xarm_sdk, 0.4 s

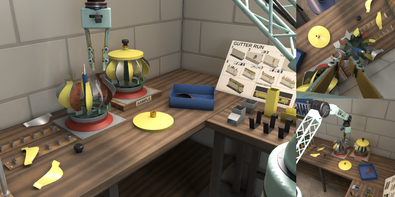R 958 -117 1027, -1 5 -100, 65 76 3, 31. Base. Camera -42 624 1371, 64 -67 -38, -73 -69 -1
arm.set_servo_cartesian([957.7, -116.6, 1027.1, 178.3, -2.1, 139.7])
arm.set_gripper_position(152)
base.move(0.0, 0.0, 0.0)

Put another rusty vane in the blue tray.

arm.set_servo_cartesian([958.9, -118.5, 1026.8, 178.0, -2.5, 139.7])
